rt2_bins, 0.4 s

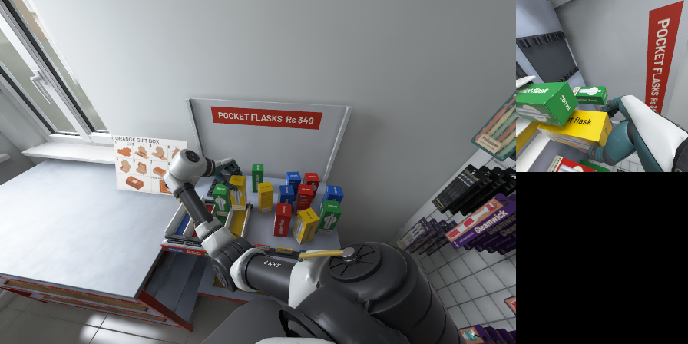R 488 -308 203, -48 -43 -77, 67 -74 0, 51, tips 14 12 125, 24 78 126, 6 78 126, -10 43 56, -22 42 51. Base. Head -40 40. Camera 60 -57 674, 58 -49 -65, -64 -77 0

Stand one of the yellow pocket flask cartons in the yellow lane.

0 128 127 112 129 126 126 159 128 128 128 128 128 128 128 128 128 128 128 128 128 128 128 128 128 128 128 128
